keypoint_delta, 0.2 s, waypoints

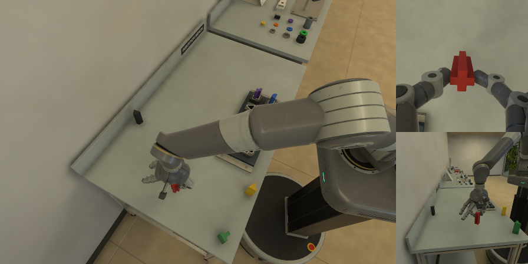R -59 803 270, 0 100 0, -95 0 33, 28, tips 0 -26 175, 30 109 170, 0 25 177, -30 109 169. Base. Camera 927, 3 85 52, 100 -3 0

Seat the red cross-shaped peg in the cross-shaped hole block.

R543469539487500503516501495t500513496i500500499m500479493r500492505 B500500500
